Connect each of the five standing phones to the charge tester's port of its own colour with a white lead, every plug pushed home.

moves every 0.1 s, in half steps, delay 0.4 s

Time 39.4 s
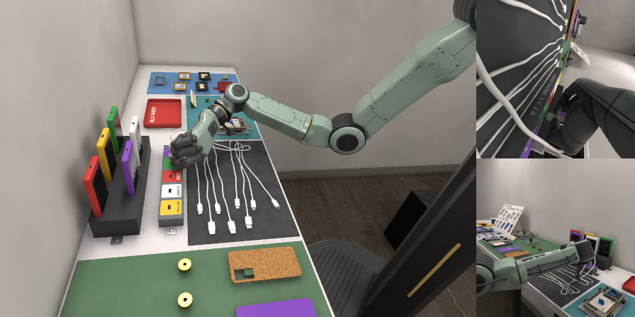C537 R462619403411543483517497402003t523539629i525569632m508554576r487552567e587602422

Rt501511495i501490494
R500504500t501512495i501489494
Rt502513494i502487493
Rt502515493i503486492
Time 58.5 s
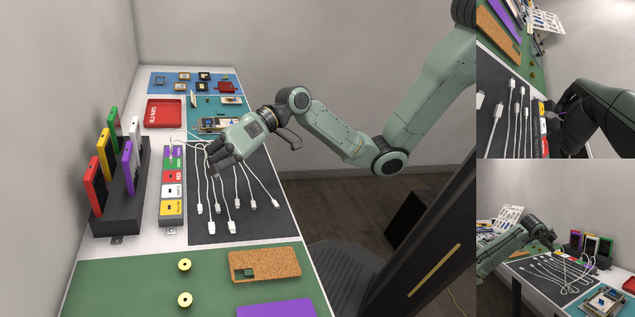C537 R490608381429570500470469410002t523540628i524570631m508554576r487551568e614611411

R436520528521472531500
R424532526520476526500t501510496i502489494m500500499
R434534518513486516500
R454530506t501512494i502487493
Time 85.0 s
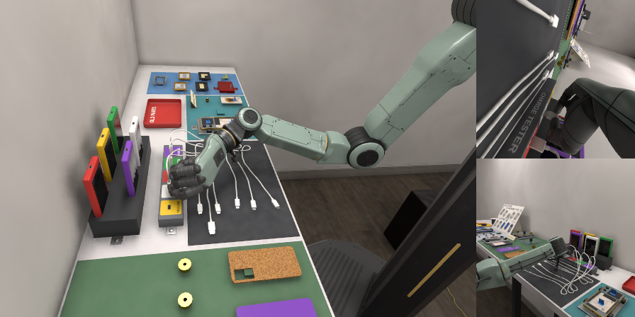C537 R465618376407535486514497401002t522541629i525570631m508554576r486552567e597607412

Rt502512495i502488493
Rt502513494i502487492
hold
hold
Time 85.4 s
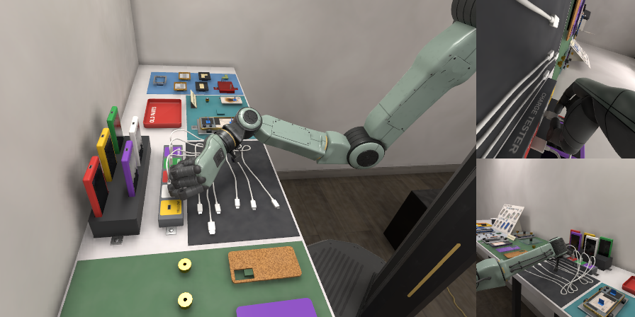C537 R465618376407535486514497401002t522541629i525570631m508554576r486552568e597607412

hold
hold
R500504500t503520490i504481488
R500506500t504525486i505477484
Rt504525485
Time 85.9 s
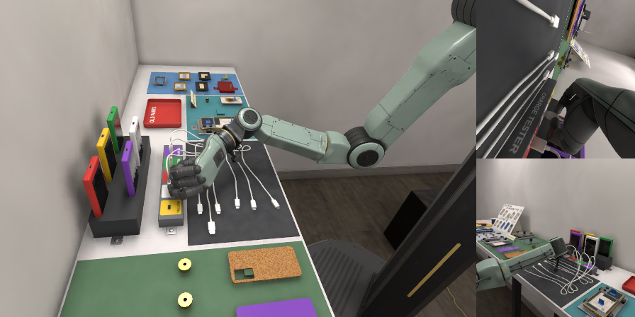C537 R465618376407535486514497401002t522541629i524570631m508554576r486552568e597607412

R500508500t504526485i505475483
hold
R500510500
R499510502
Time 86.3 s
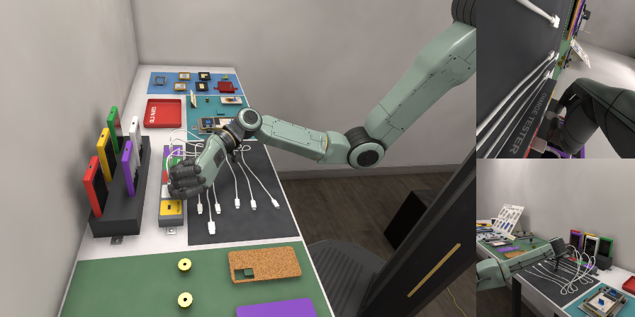C537 R465619376407535486514497401002t522541629i525571631m508554576r486552568e597607412

hold
hold
hold
hold
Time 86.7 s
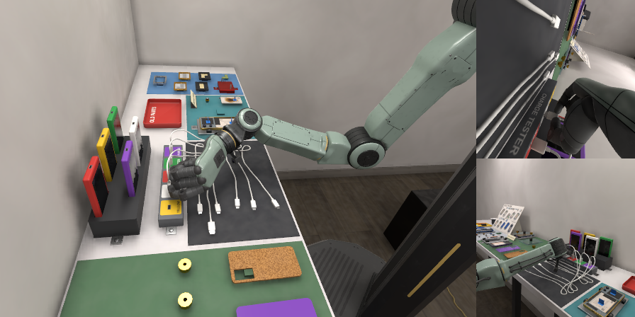C537 R466619375407535486514497401001t520542629i524571632m508554576r486552568e597607412

hold
hold
R499504502
R499502502498500499500t508525486
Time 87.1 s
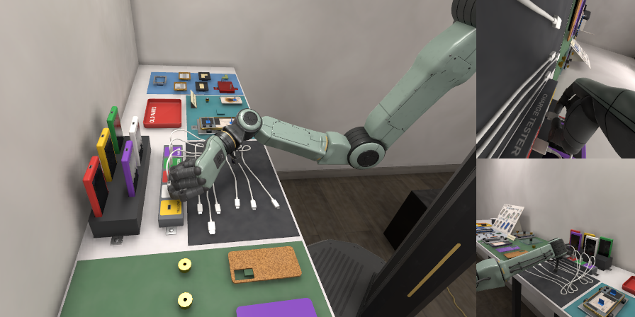C537 R466619375407535486514497401001t520542629i525571632m508554576r486552568e597607412

R496502505491500498500
R498502506484500497500
R499504504488500498500
R499506502
R499508502
R499510502
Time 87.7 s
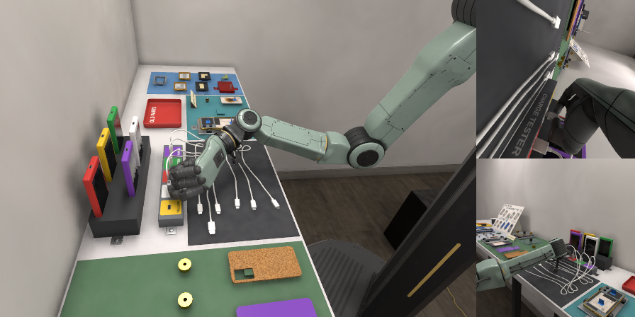C537 R465619376408535484514492401001t520542629i525571632m508554576r486552568e597607413

R498512499
hold
R500512500
R499514502
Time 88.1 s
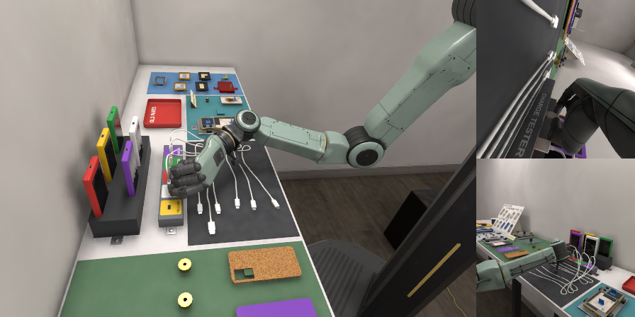C537 R465619376408535483514489402001t521542629i525571632m508554576r486552568e597607413

hold
R498512499
R500512500
hold
